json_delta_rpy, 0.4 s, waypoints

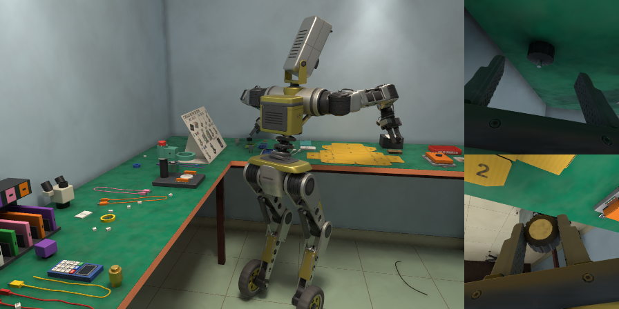R 554 -330 124, -17 -47 -87, 94 -34 0, 36. L 489 587 59, -11 63 -77, -99 -17 0, 80. Base. Camera -1373 -864 540, 72 64 -26, 66 -75 -1

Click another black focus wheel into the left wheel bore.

{"right": {"position": {"x": -0.1, "y": 0.3, "z": 0.4}, "rotation": {"roll": 0.0, "pitch": 0.1, "yaw": 0.1}, "grip": 0.01}, "left": {"position": {"x": -5.8, "y": 36.9, "z": -24.7}, "rotation": {"roll": -0.1, "pitch": -0.1, "yaw": 0.0}, "grip": 0.48}}
